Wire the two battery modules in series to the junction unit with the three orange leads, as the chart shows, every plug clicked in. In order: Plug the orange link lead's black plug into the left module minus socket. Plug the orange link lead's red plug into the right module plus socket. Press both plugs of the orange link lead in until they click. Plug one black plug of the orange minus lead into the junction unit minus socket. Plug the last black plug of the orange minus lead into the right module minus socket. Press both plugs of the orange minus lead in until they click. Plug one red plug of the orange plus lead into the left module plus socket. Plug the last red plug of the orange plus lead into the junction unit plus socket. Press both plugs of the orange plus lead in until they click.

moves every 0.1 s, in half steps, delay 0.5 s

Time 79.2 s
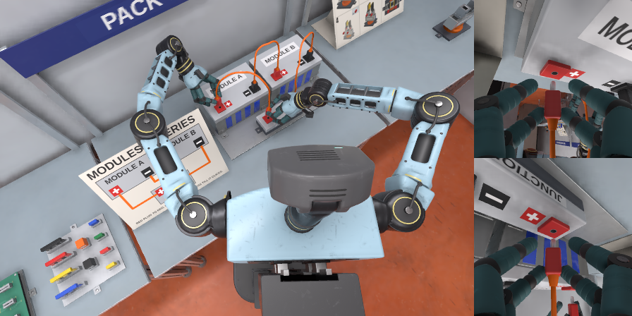C567 R523723392440578518471500404033t519476631i519525631m481515630r481485630e619657344 L467706398556575465553500585033t519524631i519476631m481485630r481515630e432661340

R502520496501500502500 L502518496
R500518497 L502516496
L502514496501500502500
hold
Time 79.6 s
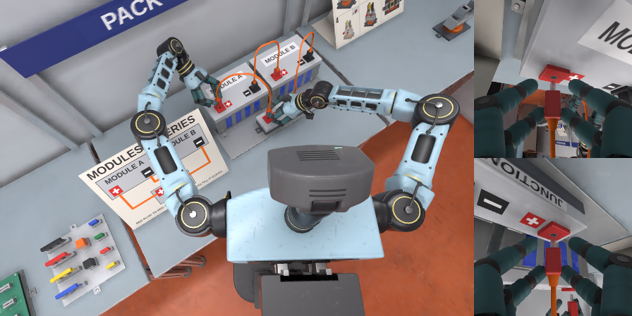C567 R523725392438576519471500404033t519476631i519525631m481515630r481485630e620658344 L468708398556575466553499585033t519524631i519476631m481485630r481515630e432662340

hold
hold
hold
hold
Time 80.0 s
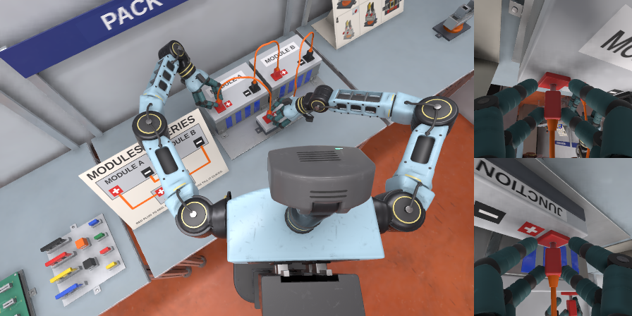C567 R524728391437575520471501404033t519476631i519525631m481515630r481485630e620660344 L468711398556575466553499585033t519524631i519476631m481485630r481515630e432663340

hold
hold
hold
hold
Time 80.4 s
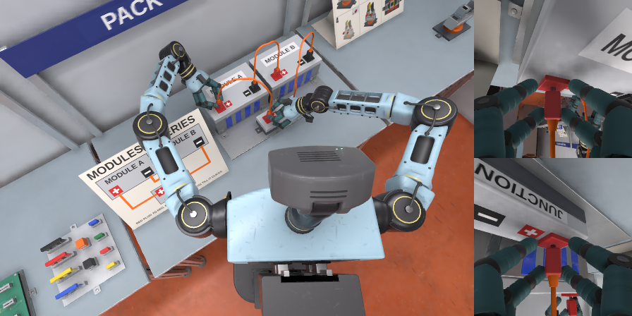C567 R524729391437575520471501404033t519476631i519525631m481515629r481485630e620661344 L468712398556575466553499585033t519524631i519476631m481485630r481515630e432664340

hold
hold
Rm500488495r500513495 Lm500513495r500487495
Rm500497499r500503499 Lm500503499r500497499
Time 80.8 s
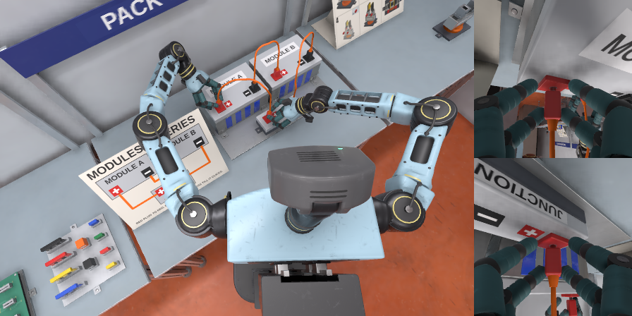C567 R524729391437575520471501404033t519476631i519525631m481515629r481485630e620661344 L468712398556575466553499585033t519524631i519476631m481485630r481515630e432663340

Rt500502500i500498500m500499500r500501500 L500500497t500498500i500502500m500501500r500499500
R499496498m500499500r500501500 L500492497m500501500r500499500
R498488497 L502484499m500501500r500499500
R496484498497500500500 L502480499
R498484497 L503478498498500501500m500502499
R499488496m500497499r500503499 Lr500498499
Rm500497499r500503499 Lm500503499
L500498497m500496500r500504500
Rm500499500r500501500 Lm500494501r500506501
